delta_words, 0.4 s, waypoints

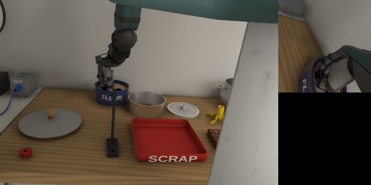R -101 317 834, 3 100 6, -52 -3 85, 22, tips 15 27 124, 24 65 125, 6 65 125. Camera 384, 3 37 93, 100 -9 0

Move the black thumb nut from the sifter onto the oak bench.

R left 1 up 19 close 15t501511497i499496498m500495498
